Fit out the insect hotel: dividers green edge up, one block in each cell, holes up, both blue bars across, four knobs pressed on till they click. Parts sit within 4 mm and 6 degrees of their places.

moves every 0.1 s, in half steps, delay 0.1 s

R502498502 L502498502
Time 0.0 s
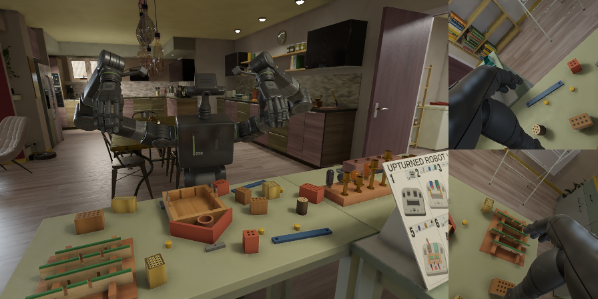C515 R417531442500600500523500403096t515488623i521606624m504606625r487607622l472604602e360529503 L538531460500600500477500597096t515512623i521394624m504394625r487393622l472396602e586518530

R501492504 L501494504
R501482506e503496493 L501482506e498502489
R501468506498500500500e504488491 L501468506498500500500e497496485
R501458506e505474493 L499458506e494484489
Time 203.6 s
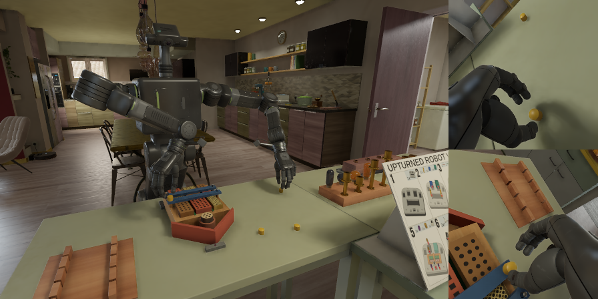C515 R452588444498600500442499419030t516524625i523569625m507569625r490540566l479539559e406503436 L563606500500600499477501597035t515478624i524428625m506428625r490460566l479461560e561525595

R499524502
R498520499
R497510501
hold
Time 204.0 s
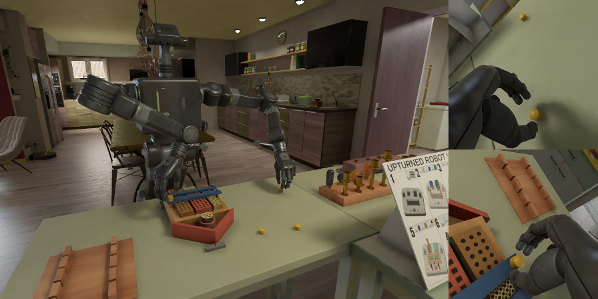C515 R453593445498600500442499419029t515525624i523569625m507569625r490540566l479539559e408507436 L563606500500600499477501597035t515478624i524428625m506428625r490460566l479461560e561525595

R497500501
hold
hold
hold
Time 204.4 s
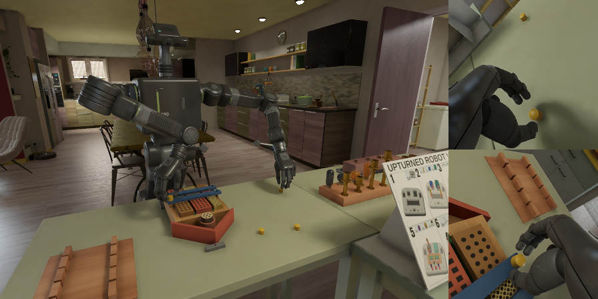C515 R453593445498600500442499419029t515525624i523569625m507569625r490540566l479539559e409507436 L563606500500600499477501597035t515478624i524428625m506428625r490460566l479461560e561525595

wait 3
R496502498t500504500i500496500m500495500
hold
Rt500505500i500496500m500495500
R497502501499500502500t500505500i500496500m500495500
Rt500505500i500496500m500495500
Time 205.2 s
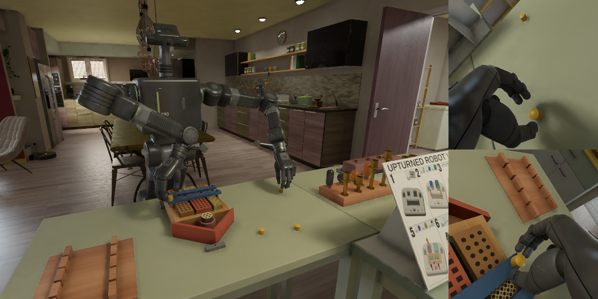C515 R453593445498600500442499419023t515526625i523565625m507564625r490540566l479539559e408507436 L563606500500600499477501597035t515478624i524428625m506428625r490460566l479461560e561525595

Rt500506500i500496500m500495500
R496502498t500506500i500496500m500495500
R496500498t500507499i500496500m500500499
Rt500508499i500501500m500500499
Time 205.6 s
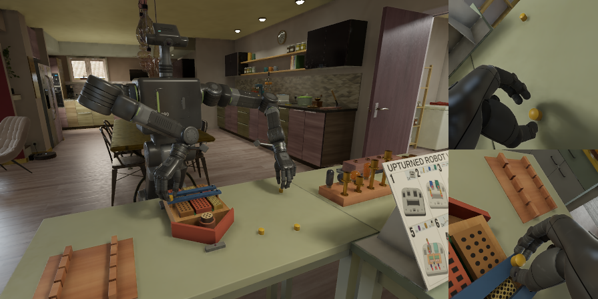C515 R453593445498600500442498419015t515530625i524561625m507559626r490540566l479539559e409507436 L563606500500600499477501597035t515478624i524428625m506428625r490460566l479461560e561525595

Rt500506499i500499500m499497499
Rt501509498i499497499m499494499r500500498l500500499
R496500498t501513496i499494498m499492497r500500497l501500497
Ri499494498
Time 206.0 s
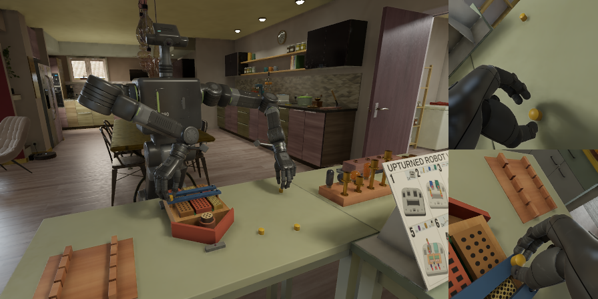C515 R453593445497600500442498419012t515532625i524560626m506558626r490540566l479539559e409507436 L563606500500600499477501597035t515478624i524428625m506428625r490460566l479461560e561525595

Rt501514495i499494498m500493497r500500497l501501497
Rr500500497
Rr500500497l500500498
R496498498r500500497l500500498
R496496498
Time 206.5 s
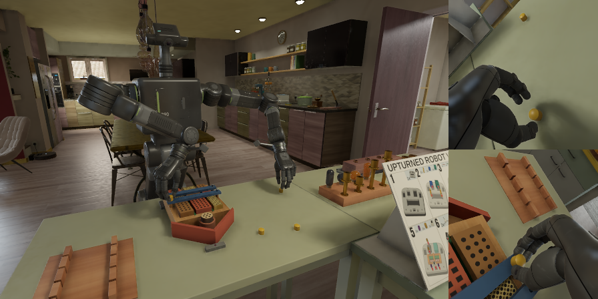C515 R453593445497600500442498419011t515532625i523559625m506557625r490540560l479540554e409507436 L563606500500600499477501597035t515478624i524428625m506428625r490460566l479461560e561525595

Rm500494498r500501497l500501498
hold
hold
Rt501507498i500498499m500497498 L497504501t500496500i500505500m500505500
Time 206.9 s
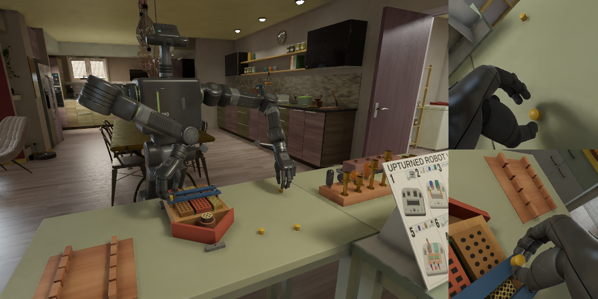C515 R453593445497600500442498419011t515532625i523559625m506557626r491541557l479540552e409507436 L563606500500600499477501597035t515478624i524428625m506428625r490460566l479461560e561525595

Rt500501500i500501500m500500499r500499501l500500501 L497510501
R497498501t500499500m500501500 L497518501i500505500m500505500
Rt500499500i500502500m500502500r500500501 L497522501t500497500i500505500m500505500e503504490
Rt500499500i500502500m500502500 L497522501i500505500m500505500
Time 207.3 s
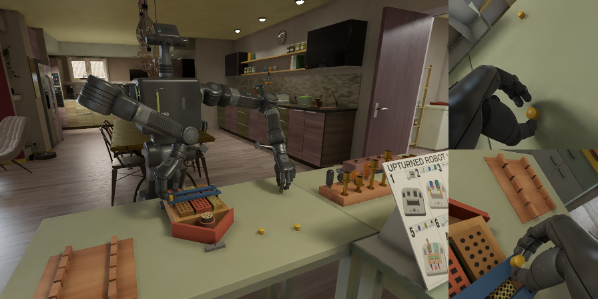C515 R453593445497600499442498419014t515530625i523560625m506558626r491540558l478541553e409507436 L563609500500600500477500597026t515474624i524434625m506433625r490460566l479461560e561526595

Rt500498500i500503500m500503500 L498514499t500497500i500505500m500505500
Rt500495499i500505500m500508500r500500502l501499502 L497508501t500497500i500505500m500505500
Rm500507500l500499504 Lt500497500i500505500m500505500
Rt500499500r499501504l500499504 Lt500496500i500505500m500505500
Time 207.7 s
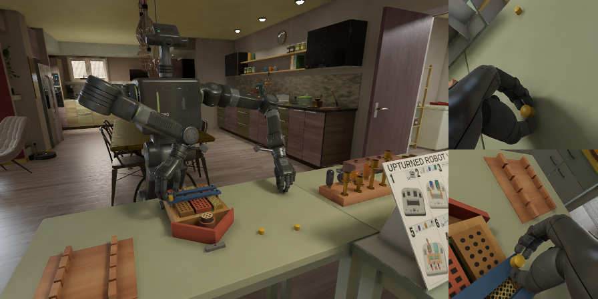C515 R453593445497600499442498419022t515527624i523564625m506564625r491540560l479540554e409507436 L563612500500600500477501597016t515471624i524440625m506440626r490460566l479461560e561527593

Rr499500504l500499504 Lt500499500i500505500m500506500
Rr500500504l500500502 Li500501499m500501499
Rt500501500r500500502l501500502 Lt500493498i499502499m500502498r500500499l500500499
Rr500500502 Lt501487496i499503498m500503497r500500497l501500497
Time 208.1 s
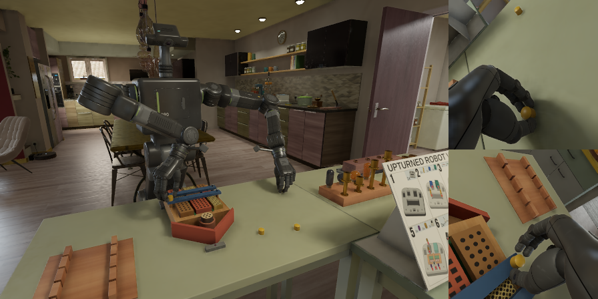C515 R453593445497600499442498419025t515526625i524566625m507567625r490540564l478539559e409507436 L563612500500600499477501597014t515472625i524443625m506443626r490460566l479461560e561527593

R498498499 Li499504499m499504498
Lt501489497i499506498m499506498r500500497l501499497
Lr500500497l501500498
R497496501t500498500i500504501m500503500 L497496501r500500497l500500498
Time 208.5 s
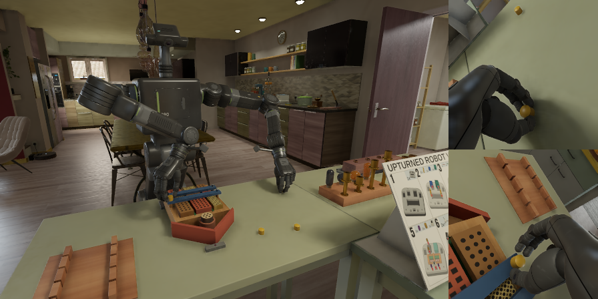C515 R453593445497600500442498419025t515527625i524566625m507567625r490540566l479539560e409507436 L563612500500600499477501597011t515469624i524443625m506442625r490460562l479460556e561527593

R497488501t500495500i500506501m500505500 L497494501r500500497l500500498
R498478499i500505500 L497488501
R505464498500496500500 L492472498r500499497l500499498
R515458496500490500500 L483456494
